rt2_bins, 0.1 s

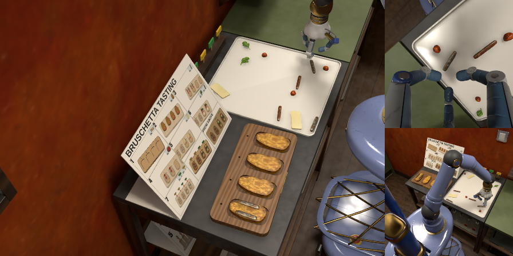R 424 -213 74, 0 0 -100, 90 44 0, 32, tips 0 -24 133, 21 12 133, -21 12 133. Base. Camera 186 1116 1309, 31 -54 -78, -90 -43 -7

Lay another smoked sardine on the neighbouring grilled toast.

0 128 129 118 128 128 128 198 128 128 128 128 128 128 128 128 128 128 128 128
